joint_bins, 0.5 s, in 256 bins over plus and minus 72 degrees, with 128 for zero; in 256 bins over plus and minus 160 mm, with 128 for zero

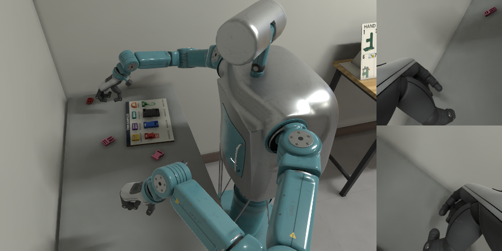R joints 34 61 -16 103 48 -71 30, 550 -439 76, 0 0 -100, 98 -18 0, 18, tips 17 23 107, 18 68 108, 6 44 74. L joints 93 59 -79 125 66 -65 39, 497 178 153, 0 0 -100, -86 51 0, 25, tips 15 -19 124, 15 -75 126, 7 -43 74. Torso joints 210. Base. Camera 488 613 852, -21 -71 -67, -97 26 2

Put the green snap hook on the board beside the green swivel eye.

136 122 129 88 117 139 128 34 128 130 128 128 127 128 128 128 129 128 128 128 128 128 128 128 67 128 128 128 128 128 128 128 128 128 128 128 128 128
